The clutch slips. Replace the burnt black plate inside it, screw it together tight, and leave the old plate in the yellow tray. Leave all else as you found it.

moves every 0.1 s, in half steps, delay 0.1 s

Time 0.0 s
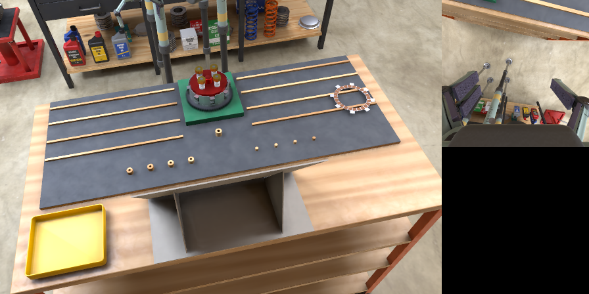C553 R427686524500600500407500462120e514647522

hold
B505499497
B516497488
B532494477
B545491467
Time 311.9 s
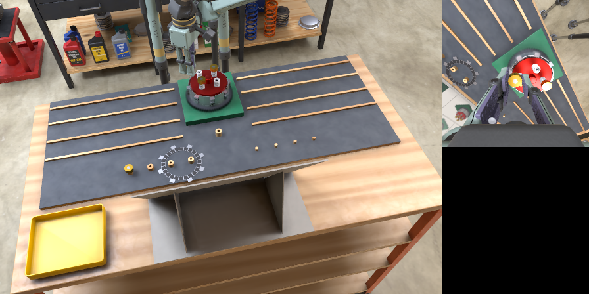C553 R473684469500600499524501597023e542646526

R515516536502458500500e519520528
R510534520e522534506
R506540508
R502536502
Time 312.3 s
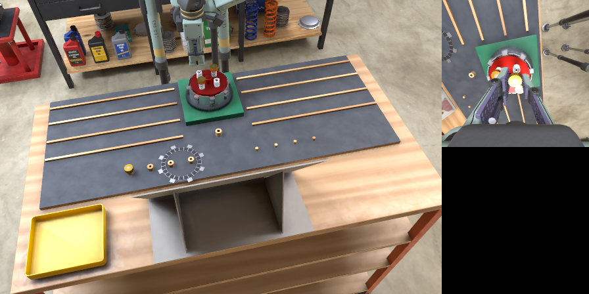C553 R476688476500600500499500600023e545650530

R500528500
R500522500
R500520500
R500518500
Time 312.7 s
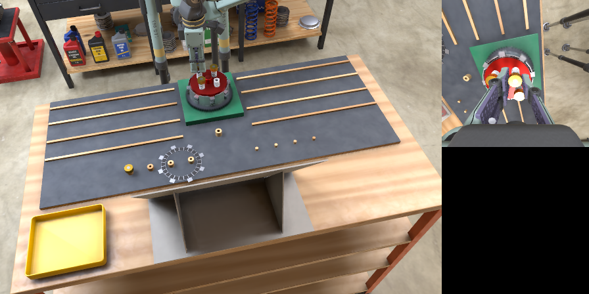C553 R476694477500600500499500600023e546652530

R500512500
hold
hold
R500502500500548500500
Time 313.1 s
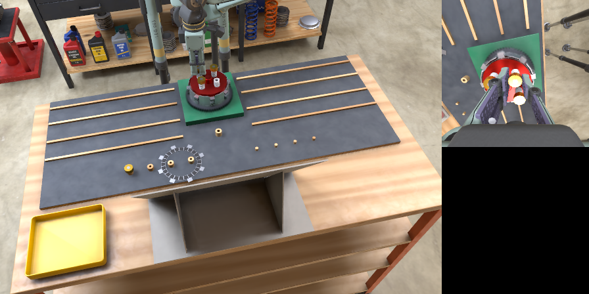C553 R476696477500600500499500600023e546652530

R500502500500598500500
R500502500500624500500e515558458
R500502498500626500500e506528480
R500502498500626500500e502508496
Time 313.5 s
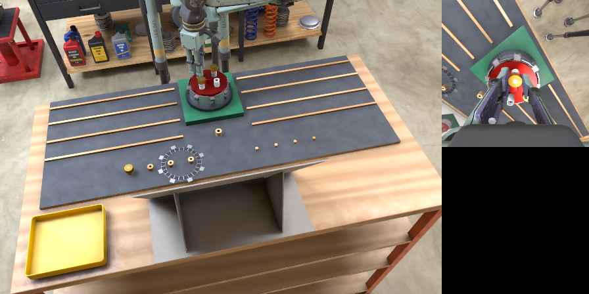C553 R476696477500600500560500580023e548661524

R500502498500628500500e500496504
R500502500500624500500e500496504
R500502500500628500500e500500502
R500502500500624500500e500504498
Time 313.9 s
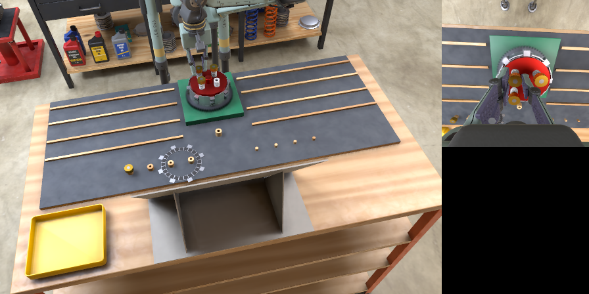C553 R476696477500600500600500502023e548661524

R500502500500624500500e500504496
R500502500500622500500e500496504
R500502500500626500500e498496502
R498502500500624500500e498500498
